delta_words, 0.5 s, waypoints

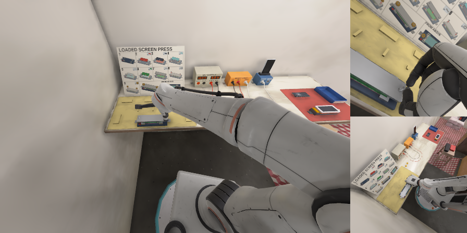R -54 528 437, 1 100 1, -5 -1 100, 0, tips 24 51 155, 26 80 157, 9 63 92, -14 60 82, -31 58 75. Base. Camera 588, 0 78 63, 100 0 0

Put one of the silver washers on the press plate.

R down 2 tipaway 0 open 1t500504499i501497498m500500500r500500500l501500501 B500500500
